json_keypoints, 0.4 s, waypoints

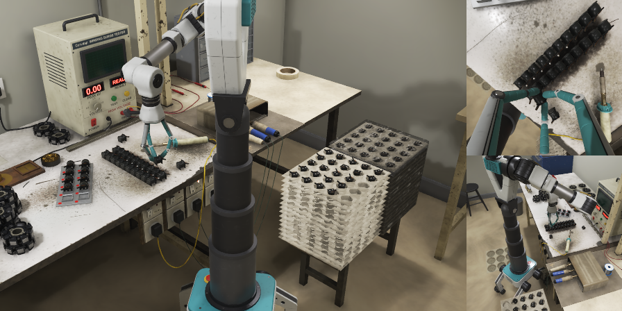R 298 -177 831, 1 -2 -100, -31 -95 1, 14, tips 0 -19 199, 2 1 198, -17 10 199. Base. Camera -202 1388 1785, 12 -85 -51, -99 -14 0
{"arm": {"points": [296.5, -174.6, 951.2, 303.0, -160.3, 831.0, 292.4, -192.9, 831.4], "thumb": [0.0, -18.5, 198.8], "index": [2.2, 1.3, 198.2], "middle": [-16.6, 10.5, 199.0]}, "base": [0.0, 0.0, 0.000]}

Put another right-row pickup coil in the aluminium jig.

{"arm": {"points": [369.4, -102.9, 952.7, 380.1, -106.3, 832.8, 363.7, -118.2, 833.4], "thumb": [0.0, -9.5, 196.8], "index": [-6.0, -3.7, 194.1], "middle": [-5.6, 2.4, 195.0]}, "base": [-0.1, 0.1, 0.000]}
